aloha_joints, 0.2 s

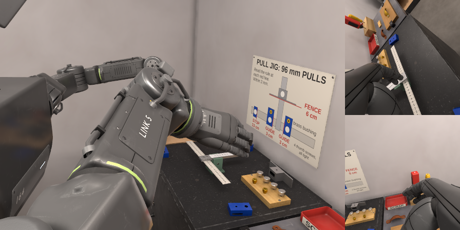R joints 102 50 -81 129 58 -63 120, 493 -36 341, 20 72 -66, 97 -25 3, 81, tips 13 -10 103, 18 89 104, 3 90 105, -11 90 102, -24 88 86. L joints -37 85 47 100 97 -74 -60, 439 497 190, 15 37 -92, -52 82 24, 81, tips 13 11 103, 20 -89 104, 5 -90 105, -9 -34 56, -18 -33 50. Torso joints 784. Base. Camera 368 -547 561, 7 94 -33, 100 -6 2
[-0.646, 1.485, 0.824, 1.737, 1.693, -1.287, -1.055, 1.00, 0.013, 0.011, 0.103, 0.020, -0.089, 0.104, 0.005, -0.090, 0.105, -0.009, -0.034, 0.056, -0.018, -0.033, 0.050, 1.777, 0.872, -1.421, 2.244, 1.021, -1.092, 2.094, 1.00, 0.013, -0.010, 0.103, 0.018, 0.089, 0.104, 0.003, 0.090, 0.105, -0.011, 0.090, 0.102, -0.024, 0.088, 0.086, 0.784, 0.000, 0.000, 0.000]

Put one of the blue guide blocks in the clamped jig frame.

[-0.808, 1.402, 0.957, 1.686, 1.724, -1.301, -1.437, 1.00, 0.013, 0.010, 0.103, 0.020, -0.089, 0.104, 0.005, -0.090, 0.105, -0.009, -0.034, 0.055, -0.018, -0.033, 0.050, 1.780, 0.871, -1.420, 2.242, 1.026, -1.093, 2.092, 1.00, 0.013, -0.010, 0.103, 0.018, 0.089, 0.104, 0.003, 0.090, 0.105, -0.011, 0.090, 0.102, -0.024, 0.088, 0.086, 0.783, 0.000, 0.000, 0.000]
